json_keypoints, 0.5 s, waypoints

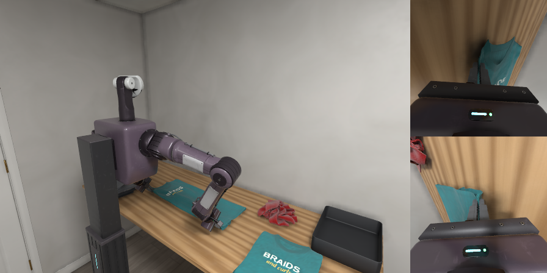R 342 -326 29, 64 -1 -77, -77 2 -64, 3. L 356 283 30, 64 -2 -76, 76 -2 64, 4. Base. Camera -476 -916 779, 75 62 -24, 64 -77 0
{"right": {"points": [265.2, -324.0, 121.1, 351.1, -325.9, 36.5, 333.2, -325.5, 21.5]}, "left": {"points": [278.4, 285.4, 121.6, 365.1, 283.0, 37.8, 346.3, 283.5, 22.0]}, "base": [0.0, 0.0, 0.000]}

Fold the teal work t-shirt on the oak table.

{"right": {"points": [272.0, -323.9, 126.4, 368.7, -327.2, 51.0, 330.2, -326.0, 18.5]}, "left": {"points": [284.7, 285.8, 126.2, 381.4, 283.0, 51.0, 342.9, 284.0, 18.3]}, "base": [0.0, -0.1, 0.000]}
